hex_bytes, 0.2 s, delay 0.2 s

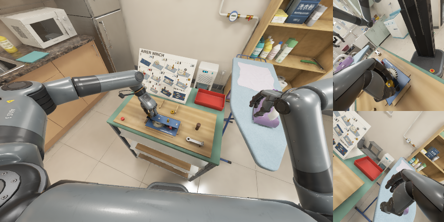R 397 386 307, -1 100 1, 25 0 97, 38, tips 17 19 124, 26 74 125, 6 74 125, -13 40 67. L -103 544 397, -1 100 2, -81 -2 59, 18, tips 18 -30 123, 25 -65 124, 6 -64 124, -13 -42 57. Camera 619, 0 79 61, 100 0 0

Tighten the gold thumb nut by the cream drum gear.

7FF7FF80080080080199F8008008008008008008008008008008008007FE7FE8018087FAD40F6C800800800800800800800800800800800800
